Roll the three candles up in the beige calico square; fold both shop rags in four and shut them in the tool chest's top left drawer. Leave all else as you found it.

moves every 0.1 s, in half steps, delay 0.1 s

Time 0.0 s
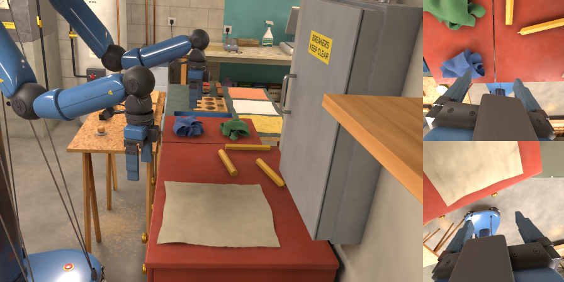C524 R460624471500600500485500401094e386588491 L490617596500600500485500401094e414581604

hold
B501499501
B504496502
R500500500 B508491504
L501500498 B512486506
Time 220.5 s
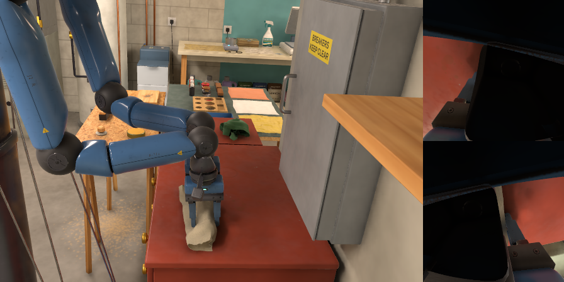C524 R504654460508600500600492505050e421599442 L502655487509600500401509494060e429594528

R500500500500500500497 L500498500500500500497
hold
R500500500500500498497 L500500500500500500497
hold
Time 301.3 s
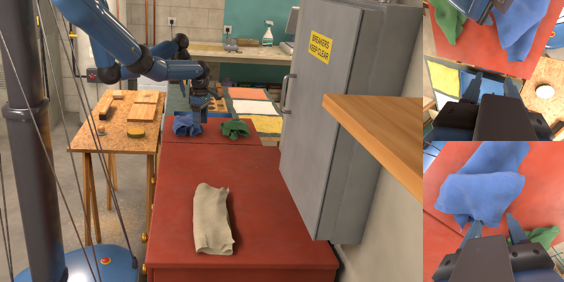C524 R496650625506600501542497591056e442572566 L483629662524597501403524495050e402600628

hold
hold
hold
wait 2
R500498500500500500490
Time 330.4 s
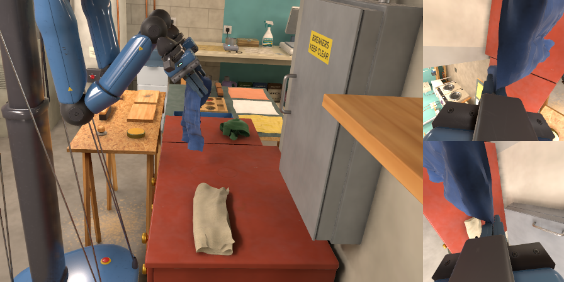C524 R499588530564576503576435504006e407601517 L496587584564576503424565496006e410598612

R499500492 L499500508
R499500492 L499500508
R502500494 L501500508
R502500496 L501498508
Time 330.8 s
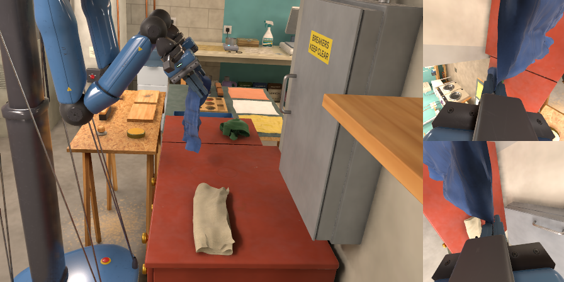C524 R499587528564576503576435504006e406601517 L495588585564576503424565496007e409599613

R500498496
R500498496
hold
hold
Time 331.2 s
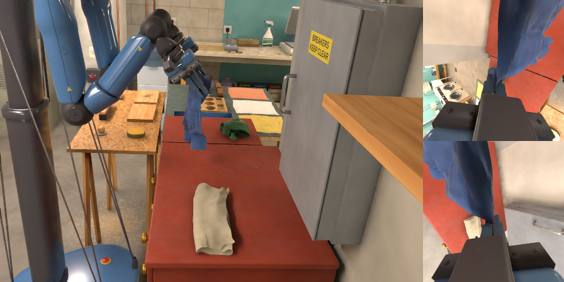C524 R499587528564576504576435504006e407601517 L496587586564576503424565496007e409599613

hold
hold
hold
hold
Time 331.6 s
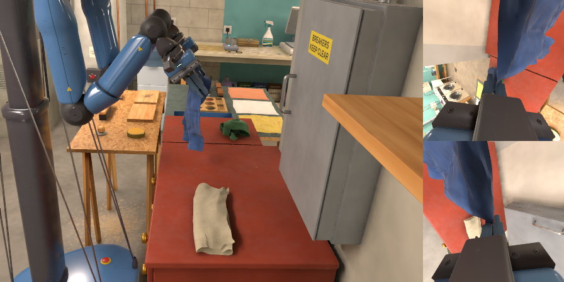C524 R499587528564576504576435504006e407601517 L496587586564576503424565496007e409599613

hold
hold
hold
hold
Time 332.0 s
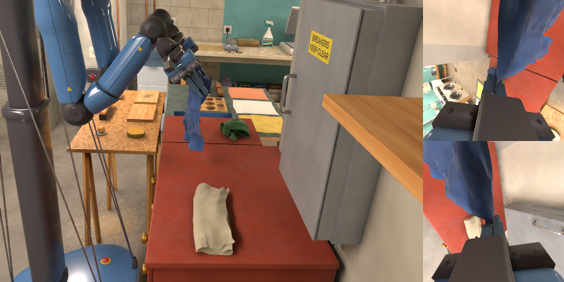C524 R499587528564576504576435504006e407601517 L496587586564576503424565496007e409599613

hold
hold
hold
hold
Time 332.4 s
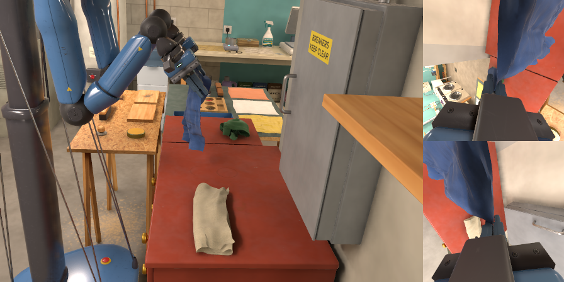C524 R499587528564576504576435504006e407601517 L496587586564576503424565496007e409599613

hold
hold
hold
hold
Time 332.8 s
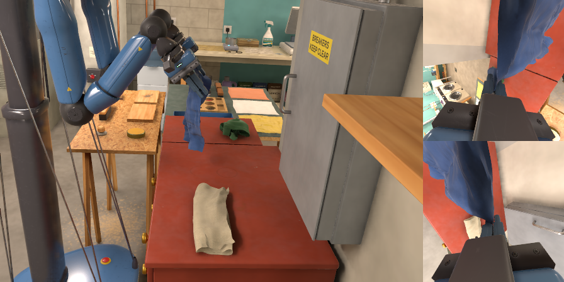C524 R499587528564576504576435504006e407601517 L496587586564576503424565496007e409599613

hold
hold
hold
hold
hold
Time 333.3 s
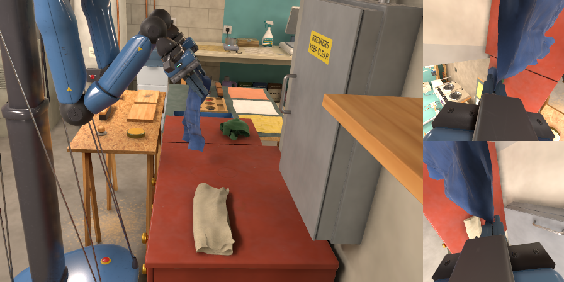C524 R499587528564576504576435504006e407601517 L496587586564576503424565496007e409599613

hold
hold
hold
hold
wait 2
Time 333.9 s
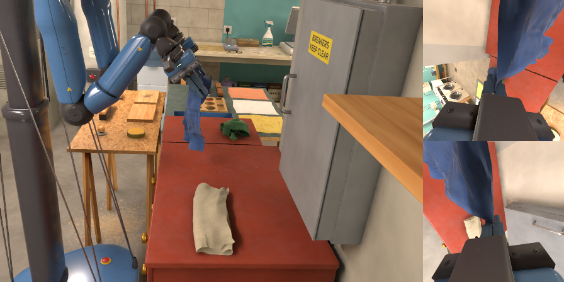C524 R499587528564576504576435504006e407601517 L496587586564576503424565496007e409599613

hold
R500500496 L498500502
R494504496500500502500 L494504502500500502500
R488508497500500504500 L486508501500500504500
R476514496498502506500 L476514500498500506500
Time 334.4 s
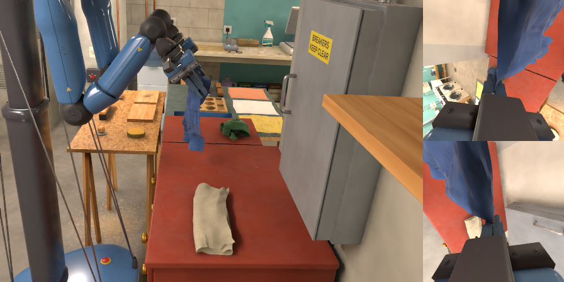C524 R497588528563577504577437504006e406601517 L494588585563577503423563496007e409599613

R466520496499502508500 L466518496499500508500
R458526497499500512500 L458524495499500510500
R458530497499500512500 L458530495499500512500
R470536498499500512500 L470536496499500514500
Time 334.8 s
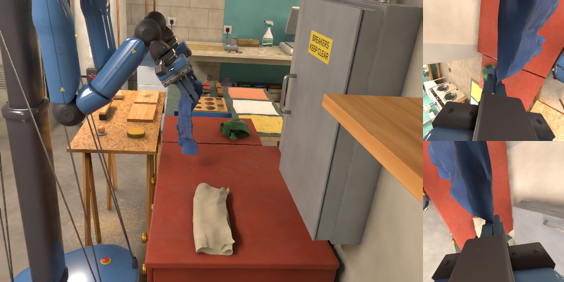C524 R490593528558581503581442505006e401601516 L487593585558581503419558495007e405600615

R486542501499500514500 L486542497499500514500
R504546502499500514500 L504546498499500512500
R518550501499500512500 L518548501499500512500
R524550500499500510500 L526550502499500512500
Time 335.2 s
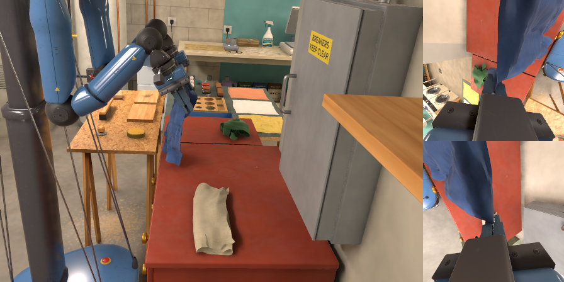C524 R488602528550586503586450505006e397601515 L485602584550586503414550495007e403600616

R526548502501500510500 L526550500499502510500
R526548502501500512500 L526548502499502510500
R528548500499500512500 L528546502499500510500
R530544500499500510500 L530544502499500510500
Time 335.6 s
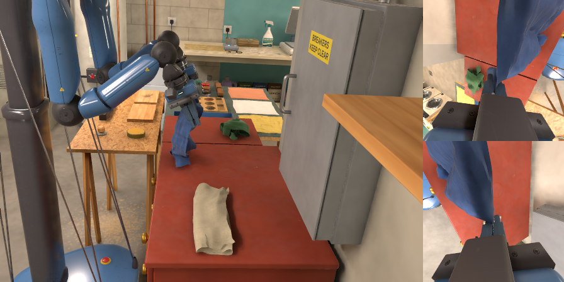C524 R495615528542591502591458505006e402601516 L492615584542591502409542495007e406600616

R532544502499500510500 L532542502501500510500
R536542501499500508500 L536540501501500510500
R536540501501500508500 L536540503499500510500
R536538503501500510500 L536540503499500508500
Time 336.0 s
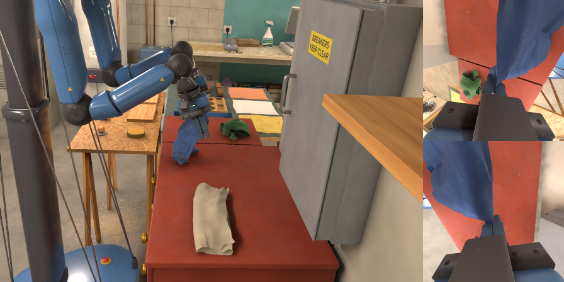C524 R503624529535594502594465505006e410600517 L500624585534594502406534495007e412598614

R538538503499500510500 L536540501499500508500
R536540501499500508500 L536538501499500510500
R536540501499500508500 L538538503499500510500
R538538501501500508500 L538538503499500508500
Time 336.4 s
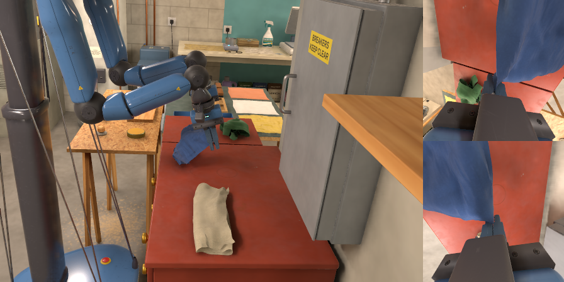C524 R511633529528596501596472506006e419599518 L509633585527596501404527495007e420596612

R540536501501500508500 L538536501501500508500
R540534501499500508500 L540534503500500506500
R540534501499500508500 L542534503498500506500
R542532503500500506500 L542534503498500506500
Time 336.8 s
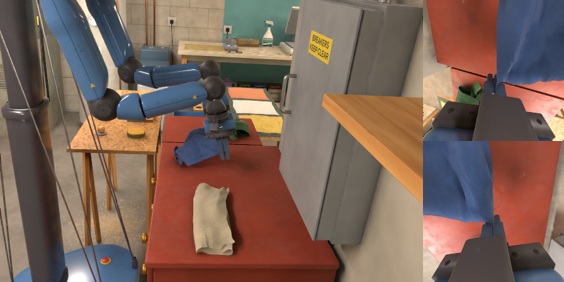C524 R521642530521598501598479506006e429596519 L518642586522598501403522495007e430592610

R544532503500500506500 L542530503500500506500
R544532503498500506500 L542530503500500506500
R542530503498500504500 L542530503498500506500
R538528501500500504500 L538528503498500506500
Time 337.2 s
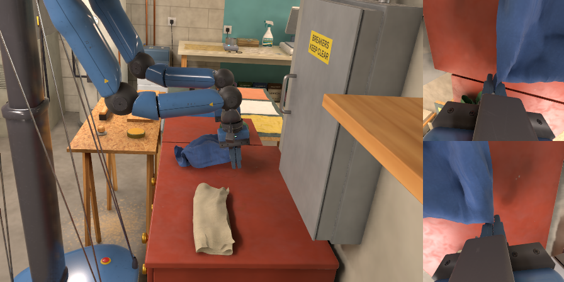C524 R530649530517599500598483506006e441590521 L527649586517599501402517495007e441585609

R532522502500502504500 L532524502
R522514500 L522516500500500502500
R512508501500500502500 L512508501
R506504500 L506500502
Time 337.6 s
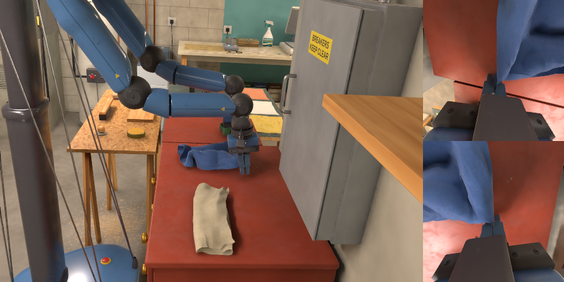C524 R536653531515599501599485505006e447587521 L533653586514599501401514495007e448580607

hold
hold
L498500500
hold
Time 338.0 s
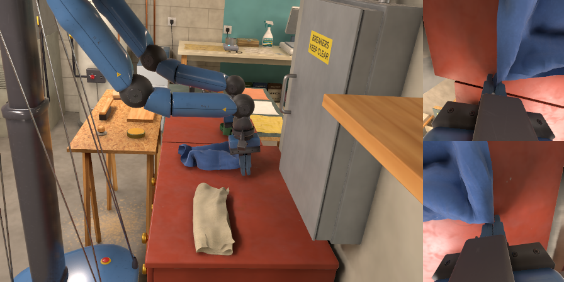C524 R536653531514599501599486505006e449586521 L533653587514599501401514495007e449579607

L500502500
R500502500500500500505 L502502500500500500505
R500504500 L500502502
R500504498500500500508 L500504504500500500508
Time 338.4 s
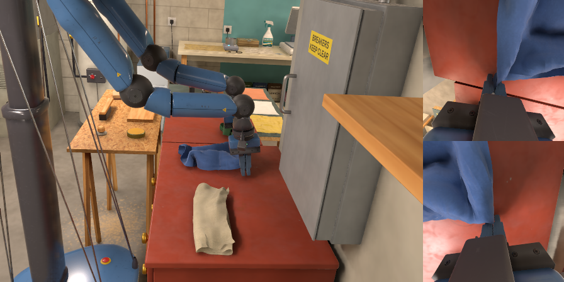C524 R536654531514599501599486505007e449586521 L533654587514599501401514495007e449579607

R500504498 L500506504
R502504498500500500508 L500504504500500500508
R502502498 L500502504
R500500496500500500508 L500500504500500500507
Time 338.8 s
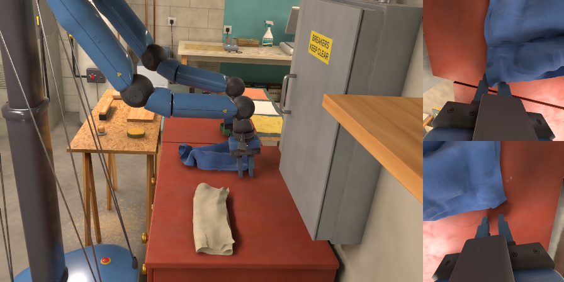C524 R537655530514599501599486505022e449585521 L533655588514599501401514495023e450579607

R498500494 L498498504
R498496494500500500505 L498496506500500500506
R497488492 L497488510
R495478490 L495478512
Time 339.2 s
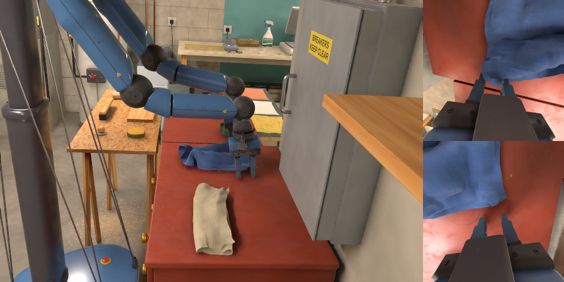C524 R536654529514599501599486505035e449585521 L533654589514599501401514495036e449579608

R493468486 L491468515
R493460482500500500504 L489460519500500500504
R491460485 L489460519
R493464486 L489464517
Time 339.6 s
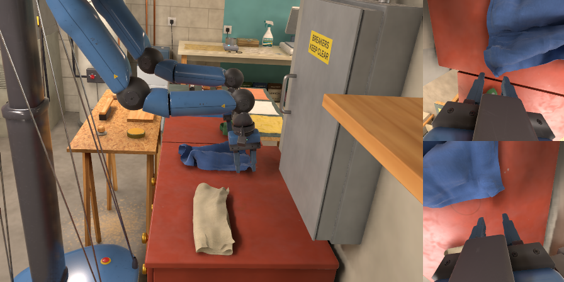C524 R535646525514599501599486505039e446587519 L531646593514599501401514495040e445583611

R495474488 L493474513
R497484492 L496484506
R498492498
L500498500
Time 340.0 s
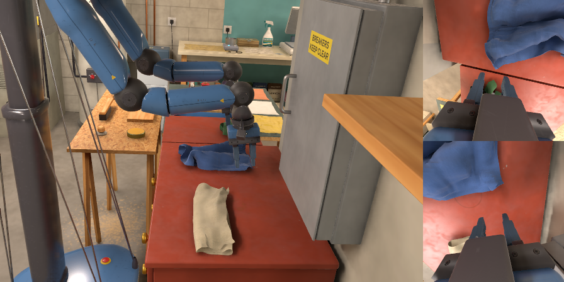C524 R534642524514599501599486505039e446588518 L530642595514599501401514495040e444584612

hold
R500500500
R498498500500500500503 L498498500500500500503
R490498501 L490498499
R480496503500500500507 L480496497500500500506
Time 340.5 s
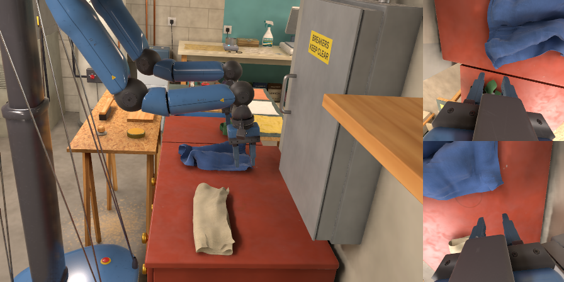C524 R533641524514599501599486505039e445588518 L529641594514599501401514495042e443584612

R462494505 L462494495
R444490506500500498505 L445490492500500498506
R428488507 L429488491
R420484508500500498507 L421486490500500498506
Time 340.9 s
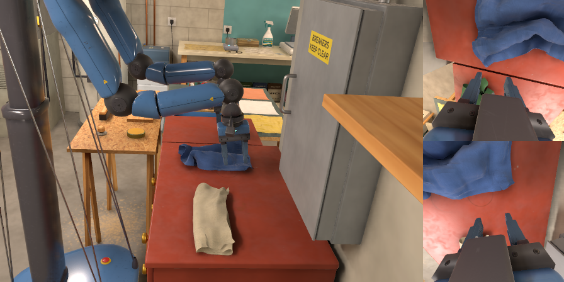C524 R522640525515599501599485505051e434594518 L518640593515599501401515495052e432591613

R416486508 L419486490
R418488510500500498506 L419488490500500500506
R420488510 L421488488500500500500
R420488508500500500504 L423488489500500500505
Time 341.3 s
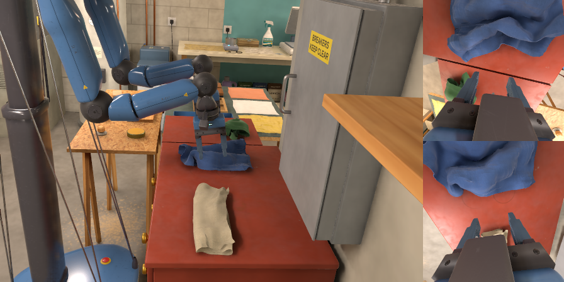C524 R504636527517599501598483505064e417599518 L500636590517599501402517494064e417597615

R428488507 L429488491
R440490508500500500500 L439490490500500500500
R456494505 L457494493
R474496502500500500500 L474498496500500500500
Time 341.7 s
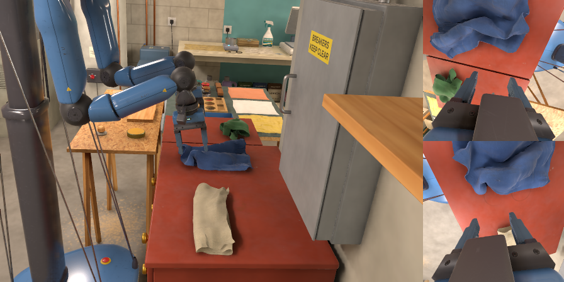C524 R491634528518598500598482505068e407601517 L488634589517599501402517495069e408599617

R490498501 L490498499
hold
hold
hold
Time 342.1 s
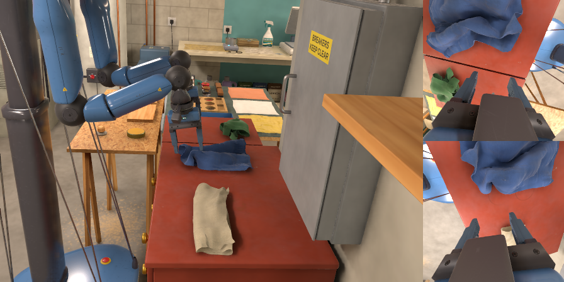C524 R489634529518598500598482505068e403601516 L486634588517598501402517495069e405600618

hold
hold
hold
hold
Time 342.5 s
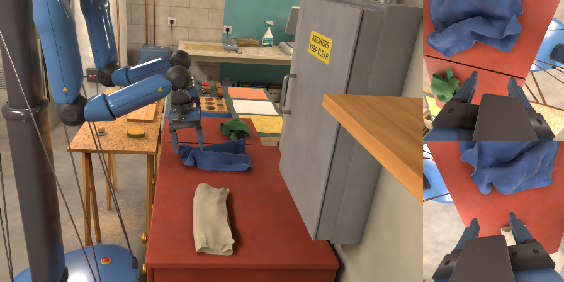C524 R489634529518598501598482505068e404601516 L486634588517599501402517495069e405600618

hold
hold
hold
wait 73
R498504506500500502500 L498504494
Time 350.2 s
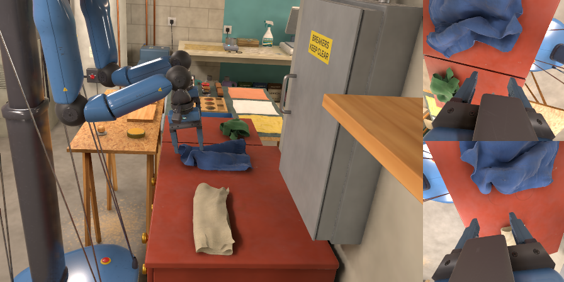C524 R489634529518598501598482505068e404601516 L486634588517599501402517495069e405600618

R499510514500500504497 L497510486500500502494
R498516522500500506500 L496518474500500506500
R496524530501500508500 L495524464499500510487
R497530540499500510500 L493530456499500512500
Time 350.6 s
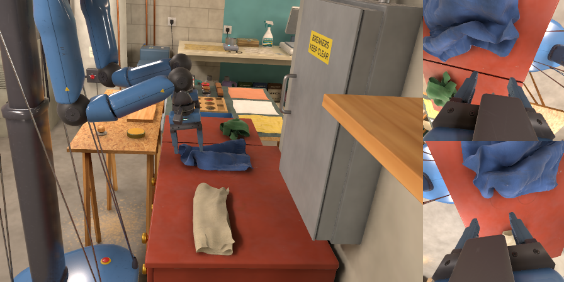C524 R488637532514599501599486505068e405601517 L485637584514599501401514495069e406600617

R497534544499500512500 L490532451499500512486
R497534540501500512500 L491534455499500510500
R496532532501500510500 L493534464499500508500
R498530522500500506500 L494532476499500508500
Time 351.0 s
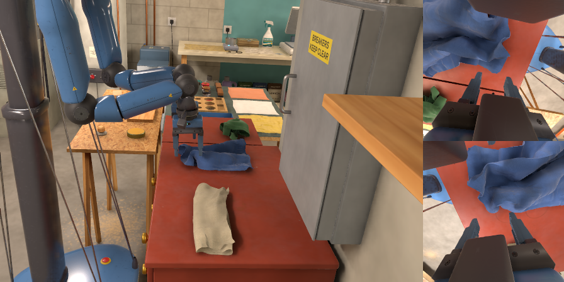C524 R488645542504600500600496505068e410600519 L483646574505600500400505495051e411598612

R497528514500500504488 L497530484
R499526508500500504500 L497528492500500504500
R498524504 L498528496
R498522502500500502500 L500526498498500502500
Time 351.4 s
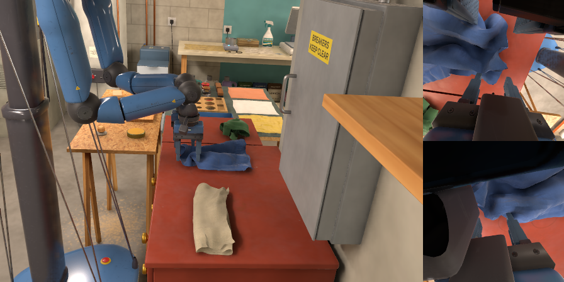C524 R488651544502600500600498505056e411600520 L483651571501600500400501494051e413598611

R498518502 L500522498
R500512502500500502500 L500514500500500502500
R500508500 L500508500
hold
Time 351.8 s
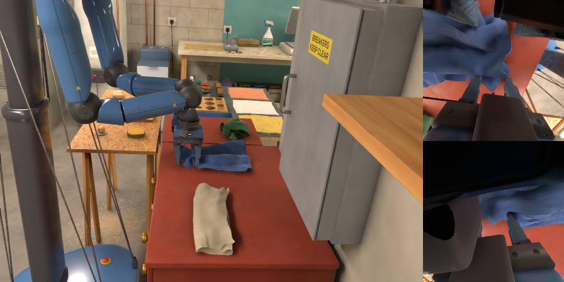C524 R487655544500600500600500505056e411600520 L483656571500600500400500494051e413598611

hold
hold
hold
R498496500
R498494500500500500495
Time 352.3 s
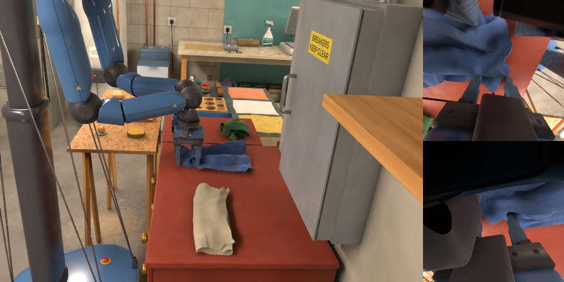C524 R487655544500600500600500505056e411600520 L483656571500600500400500494051e413598611

R498488500
R498484500500500500491
R498484500
R498488500500500500497
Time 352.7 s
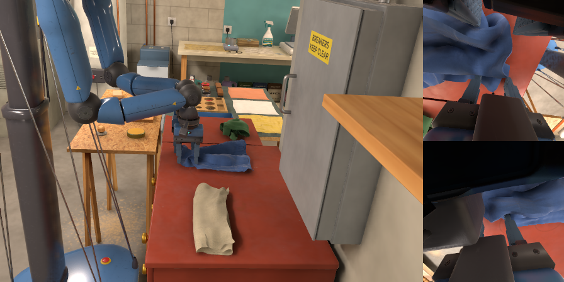C524 R487652544500600500600500505047e411600520 L483656571500600500400500494051e413598611

R498498500
R496508500
R496514500
R498516498
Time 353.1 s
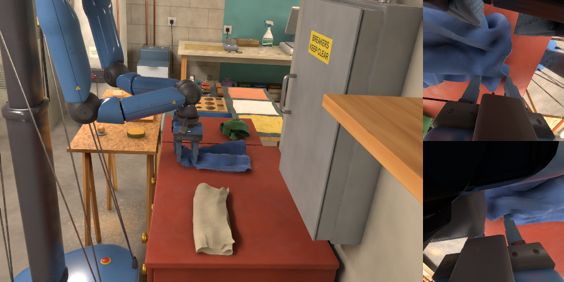C524 R487652544500600500600500505044e411600520 L483656571500600500400500494051e413598611

R498512498
R498508500500500500497
hold
hold
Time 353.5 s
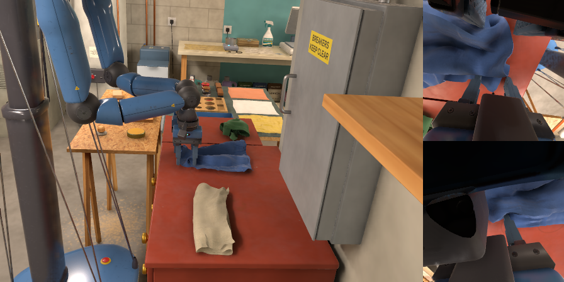C524 R486655544500600500600500505044e410600519 L483656571500600500400500494051e413598611

hold
hold
hold
hold
R500500500500500500460 L500500500500500500460
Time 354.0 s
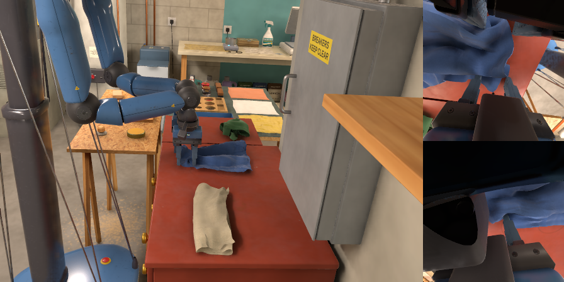C524 R486655544500600500600500505041e410600519 L483656571500600500400500494051e413598611

L500500500500500500460
L500500500500500500460
hold
L500500498500500500461
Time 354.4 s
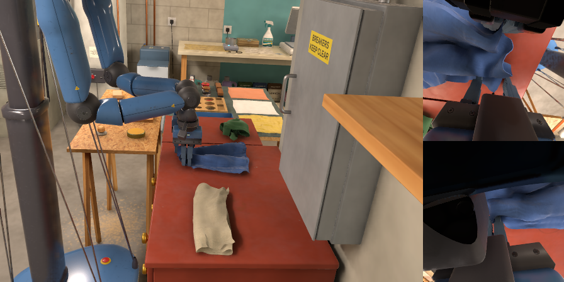C524 R486654544500600500600500505003e410600519 L483656571500600500400500494032e413598611

hold
hold
hold
hold
